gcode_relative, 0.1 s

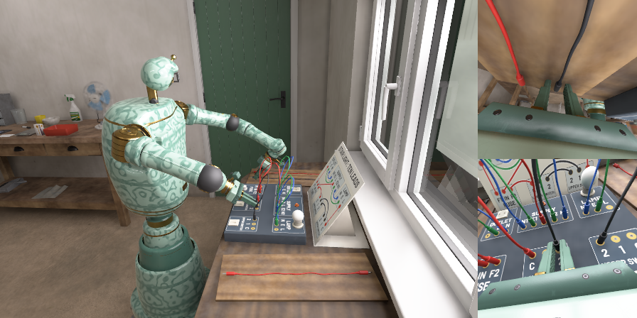R 471 -36 73, 83 0 -55, 0 -100 0, 11. L 438 338 25, -58 3 -82, -5 -100 0, 26. Base. Camera 622 -1115 717, -17 91 -37, 98 16 -7

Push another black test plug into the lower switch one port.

T1 G91 G1 X0.6 Y-0.8 Z-5.0 A0.0 B0.0 C0.0 S0.0
T2 G91 G1 X0.0 Y0.0 Z1.0 A0.0 B0.0 C0.0 S0.0
